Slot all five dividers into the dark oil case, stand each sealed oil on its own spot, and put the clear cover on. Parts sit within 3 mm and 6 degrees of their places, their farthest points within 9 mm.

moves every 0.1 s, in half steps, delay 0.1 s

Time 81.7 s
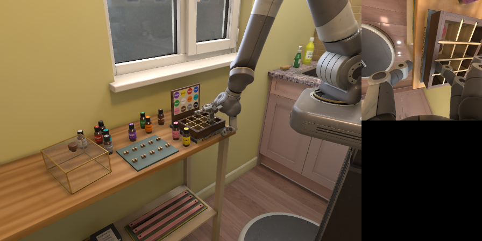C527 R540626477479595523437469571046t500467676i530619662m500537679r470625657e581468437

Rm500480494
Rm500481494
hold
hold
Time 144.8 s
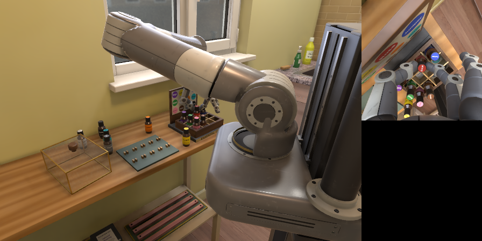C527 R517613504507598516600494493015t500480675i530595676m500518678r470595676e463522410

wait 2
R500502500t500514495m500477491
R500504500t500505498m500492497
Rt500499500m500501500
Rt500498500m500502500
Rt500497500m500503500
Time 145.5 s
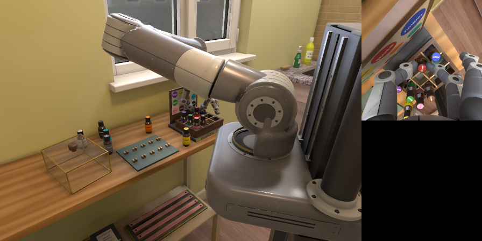C527 R517614504507598516600494493017t500479676i530595676m500519678r470595676e463522410

Rt500496500m500503500
Rt500496500m500503500
Ri500509496r500509496
R500490500t500493500i500518490m500507500r500517491
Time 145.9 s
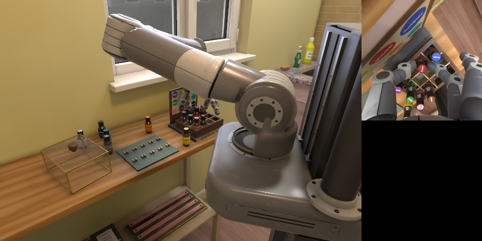C527 R517614504507598516600494493025t500475676i530595676m500523678r470595676e463523411

R500474500t500486500i500519489m500514500r500521487
R497460490498500501500i500516489r500518487e502480487
R492448470496500500500i500513490
R486450448494498501500i500509492r500508493
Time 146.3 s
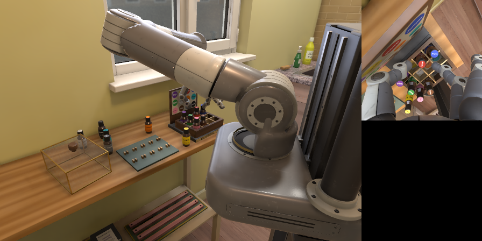C527 R516608503507599516600494493049t500463676i530616664m500535678r470618663e463520409

R479468426492498502500i500506495r500505496
R477486414489498502500r500504497
R474496409488498500500e487482431
R474500409488498500500e488488428
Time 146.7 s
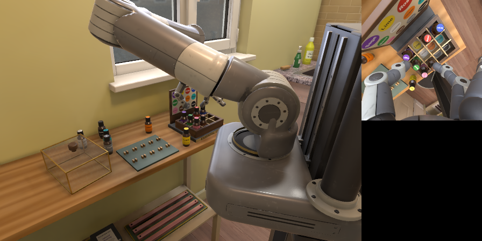C527 R512602486506599510600495495053t500461676i530624657m500537678r470625657e462511396

R474504409488498500500
R477512414488498500500i500501500
R479524422491498501500
R483532440491498501500
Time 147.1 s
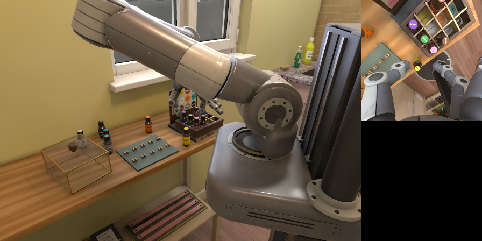C527 R507603469506600504600495497053t500461676i530625657m500537678r470625657e460509381

R491534466
R497526488
R499512498
R500502500
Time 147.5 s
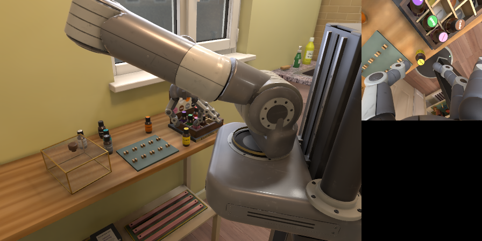C527 R504610460505600500600495498053t500461676i530624658m500537678r470625657e458511375

R500500500
hold
R500508500t500507500m500492500
R500522500t500512500m500488500
R500532500t500512500m500488500
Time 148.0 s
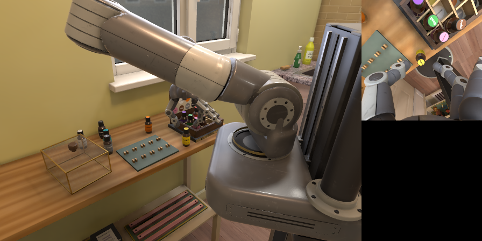C527 R504610460505600500600495498053t500461676i530624658m500537678r470625657e458511376

R502534499t500512500m500488500
R502526499t500512500m500488500
Rt500501500m500497499
R500502500t500507498i500499501m500489496r500498502
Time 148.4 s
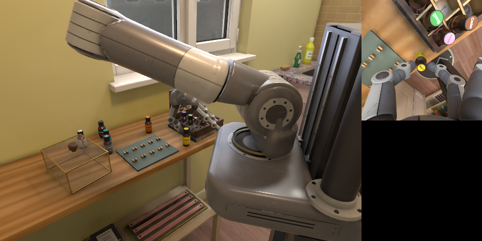C527 R504617460505600500600495498022t500476676i530624658m500521678r470625657e457515378

Rt500513495i500495504m500480491r500494505
Rt500519493i500492507m500473488r500491508
Rt500518493i500492507r500492507
Rt500518493i500492506m500474488r500492506
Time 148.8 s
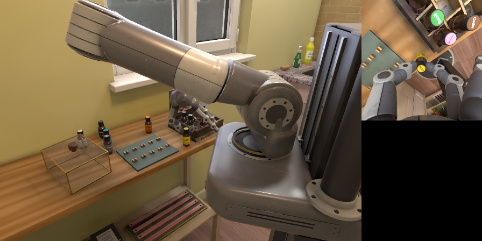C527 R504618460505600500600495498016t500478675i530619662m500517677r470620662e456515378

R500490500i500492506r500492506
R500474500e503490493
R501452502i500498501r500498501e508478490
R500432507
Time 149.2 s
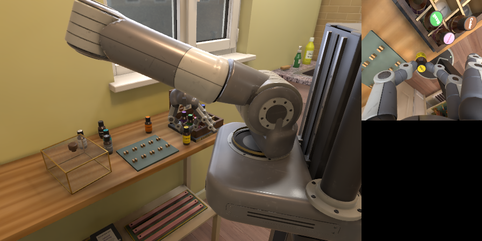C527 R504616460505600500600495498015t500479675i530609670m500517677r470609669e457514377

R501418518
R504414535498502501500i500497502r500497502
R508424553i500495503r500495503
R512446574498502501500
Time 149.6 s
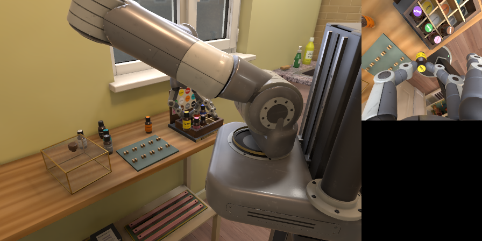C527 R504600462505600500600495498015t500479675i530607670m500517677r470608670e461504377

R513468588i500498501r500498501
R512486595501504502500i500499501r500498501e514510590
R513498597501504502500e515520591
R512506595e519524591
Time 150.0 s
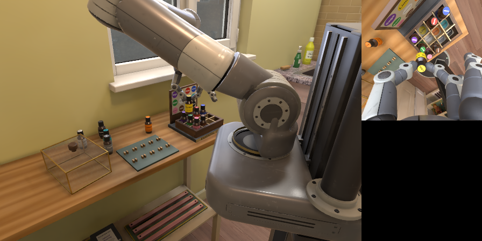C527 R507590479504600499600496496015t500479675i530603673m500517677r470603673e466502394

R511520577i500504498r500498501
R506546541
R501558509
R498548497
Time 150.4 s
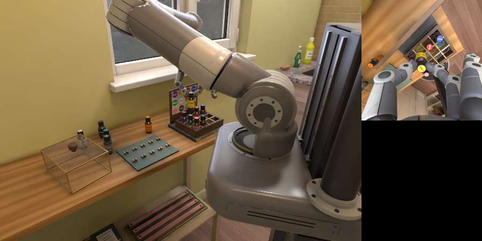C527 R510593498504600499600496494015t500479675i530605672m500517677r470601674e469508410

R499528498r500498501
R499512498
hold
hold
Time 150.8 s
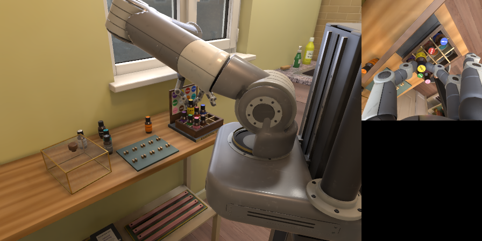C527 R510602498504600499600496494015t500479675i530605672m500517677r470600675e467512411

hold
R500504500500502500500
R500512500
R500524500
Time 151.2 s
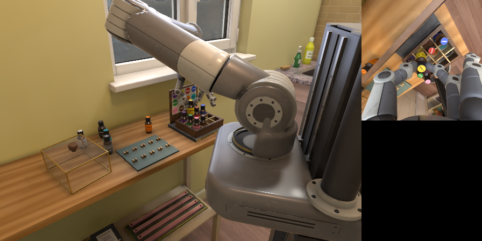C527 R510602498504600500600496494015t500479675i530605672m500517677r470599675e467512410

R500534500
R502538499
R500536500
R500528500
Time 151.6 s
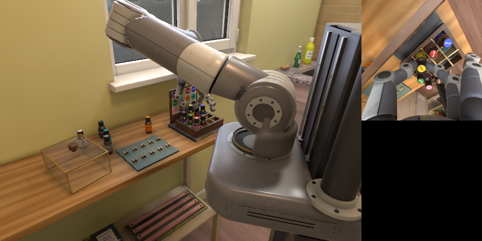C527 R510609498504600499600496493015t500479675i530605672m500517677r470599675e466516412

R500518500
hold
hold
R499502498t500513495m500480492r500499500
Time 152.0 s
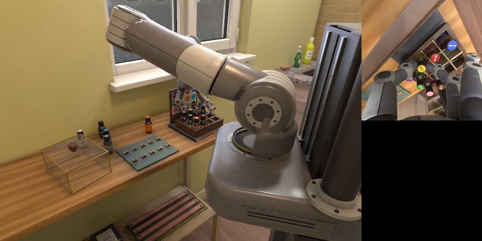C527 R510614498504600499600496493015t500479675i530605672m500517677r470599675e466518413

R499504498t500505499i500501500m500493498
Rt500499500m500501500r500501500
Rt500498500m500502500r500501500
Rt500496500i500500501m500503500
Ri500500501
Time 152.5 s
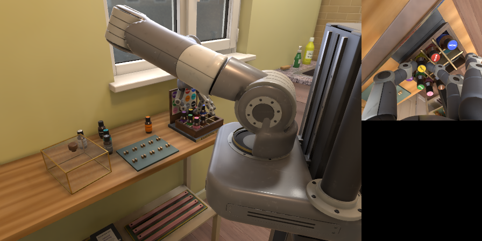C527 R510614498504600500600496493018t500478675i530605672m500519677r470600675e465518413

R500498500t500496500i500499501m500503500
R500482500t500488500i500509494m500512500r500512492e501496497
R496464498t500486500i500511492m500515500r500514491e500486488
R476460479500504500500i500509493r500515490
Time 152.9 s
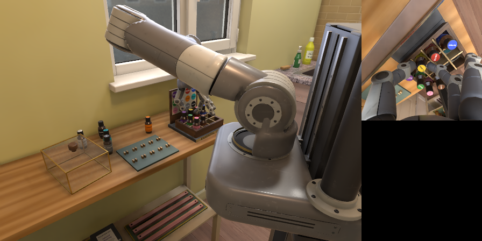C527 R510613498504600499600496493029t500472675i530607671m500524677r470601674e465518412

R453464460500508500500i500509493r500515489
R433480446500512500500i500510492r500512491
R421494442499514498500i500508493
R414500453499514498500i500505496
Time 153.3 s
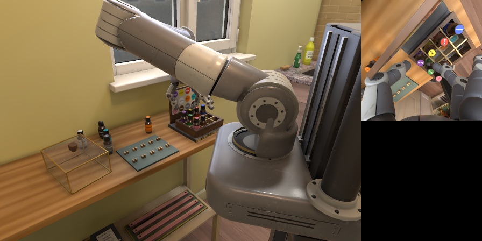C527 R500605490503600500599497488052t500461676i530620661m500536677r470621660e462514401

R409500468499514498500r500501499e475528445
R404502487497514499500m500501501e480534466
R403502504497514499500r500501499
R407506516500512500500
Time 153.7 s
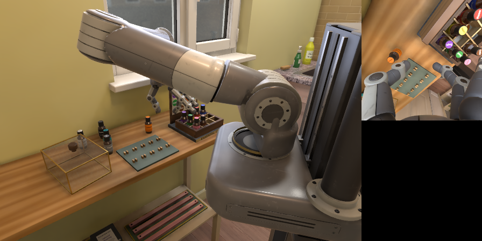C527 R480605483505600499597495477053t500461676i530625657m500537678r470624658e456520388

R420510517500510500500
R445518514499508503500
R471522510
R489516504
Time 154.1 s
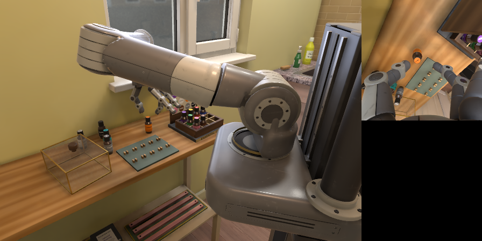C527 R464607486506600498595494469054t500461676i530625657m500538678r470625657e454527390

hold
hold
R503498501500500500500
hold
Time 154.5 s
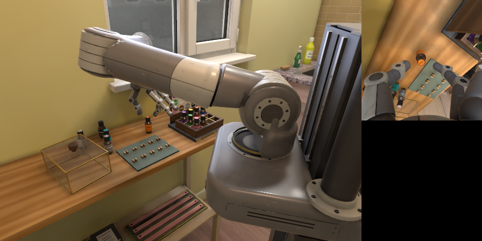C527 R461610487505600498595495468054t500461676i530625657m500538678r470625657e454528390

R500502500t500504501m500495500
R500516500t500511501m500488500
R500530500t500512500m500487500
R500534500t500513500m500487500
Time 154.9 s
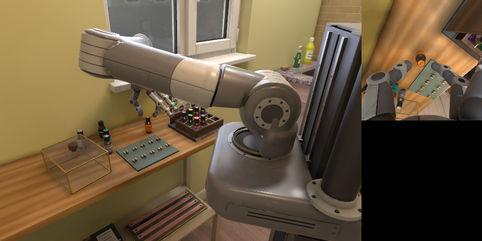C527 R461611487505600498595495468046t500464676i530625657m500533678r470625657e454529390

R502530499502500499500t500513500m500487500
R501518497t500503499m500496499e495520496
Rt500509497i500497503m500487495r500497503
Rt500514494i500494505m500478490r500493506
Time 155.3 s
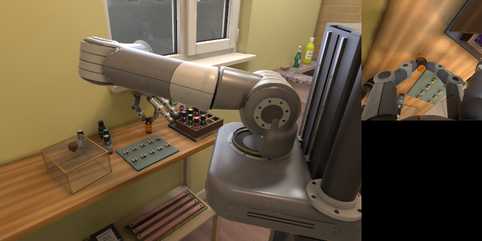C527 R461617487505600498595494468019t500477676i530625657m500520678r470625657e453533390

Rt500519492i500493506m500472487r500493506
Rt500518493i500492506m500474488r500492506
Ri500492506r500492506
R500496500i500492506r500492506
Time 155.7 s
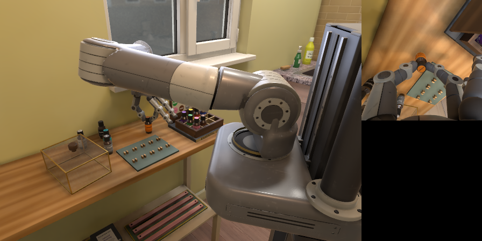C527 R461617487505600498595494468015t500479675i530616664m500517677r470616664e453534390

R500480500i500492505r500492505
R502460499i500492505r500492505
R506436499500492500500i500492505r500493504
R511418498500484500500i500492504r500492504
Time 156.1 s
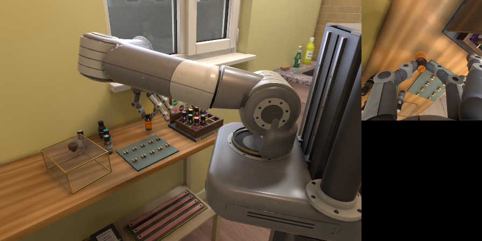C527 R462612486505600499595495469015t500479675i530606671m500517677r470606671e453531390

R526410494500480500500
R543416491498478501500i500496502r500494503e521434492
R565438487498476501500i500495502r500494503e523438491
R584462485499476498500e524442493
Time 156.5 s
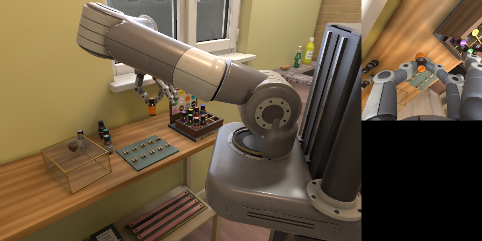C527 R467595485505600500598495482015t500479675i530599674m500517677r470599674e457516387

R595480488499476498500e523450500
R598492493499476498500
R598500505499476498500
R597500515499476498500
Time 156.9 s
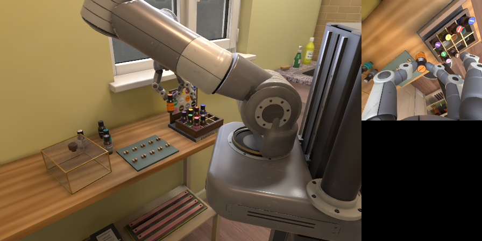C527 R487589483505600500600495501015t500479675i530595676m500517677r470595676e463504387

R593500528500476500500
R591500539500476500500
R586508547499476498500
R580518548501478497500e532498569
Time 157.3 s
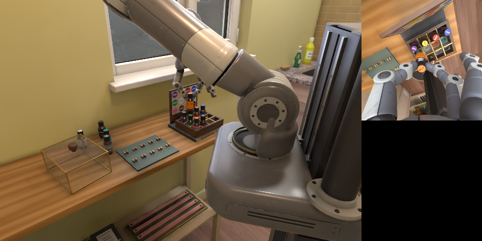C527 R511590490505600501597495523015t500479675i530595676m500517677r470595676e471496398

R563534539502480499500e521512559
R543546526500484500500
R522544513502492499500
R505534504502498499500
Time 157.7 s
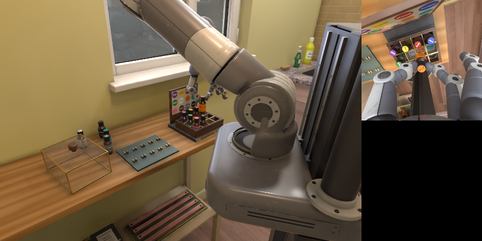C527 R523598497505600501593495536015t500479675i530595676m500517677r470595676e477498412

R497518499
hold
hold
hold
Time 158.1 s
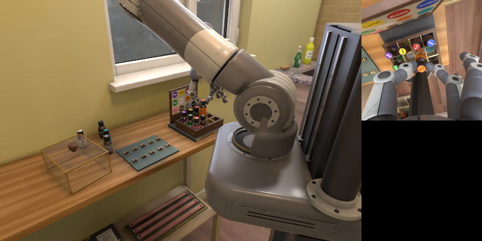C527 R524602497505600501593495537015t500479675i530595676m500517677r470595676e477500414

R499504498
R500512500
R500524500
R500532500
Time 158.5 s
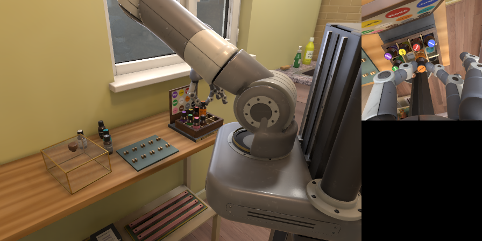C527 R523604497505600501593495536015t500479675i530595676m500517677r470595676e476500414

R500536500
R502538499
R502528499
R499518498
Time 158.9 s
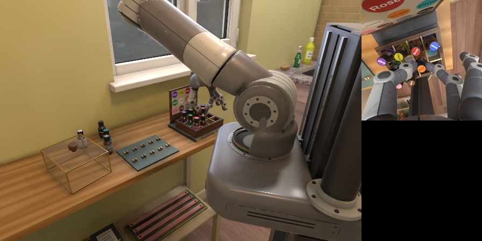C527 R524612497505600501593495536015t500479675i530595676m500517677r470595676e475504417

hold
R500500500
hold
hold
R500502500t500513495m500480492
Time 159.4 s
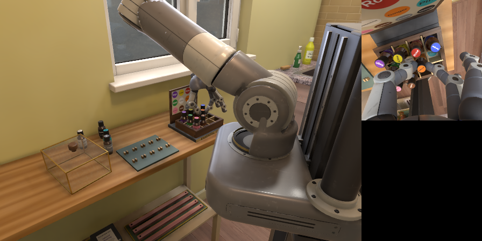C527 R523614497505600501593495536015t500479675i530595676m500517677r470595676e475505417

Rt500504499m500493498
R500502500t500499500m500501500
Rt500498500m500502500
R500504500t500497500m500503500
hold
R500498500t500496500m500503500
